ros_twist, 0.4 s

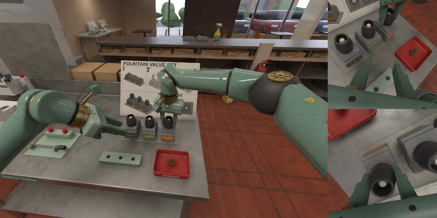R 586 -88 86, 0 -1 -100, 45 89 -1, 42. L 505 94 157, 29 -66 -70, -91 -41 2, 40. Base. Head -7 36. Camera 154 -11 485, 80 -10 -59, -13 -99 0

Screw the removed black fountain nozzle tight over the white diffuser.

right_twist: {linear: {x: 0.000, y: -0.001, z: -0.001}, angular: {x: 0.00, y: -0.01, z: -0.16}}
right_gripper: {position: 0.032}
left_twist: {linear: {x: -0.001, y: 0.002, z: 0.001}, angular: {x: 0.00, y: 0.00, z: 0.00}}
left_gripper: {position: 0.040}
cmd_vel: {linear: {x: 0.000, y: 0.000}, angular: {z: 0.000}}
head: {pan: 0.00, tilt: 0.00}
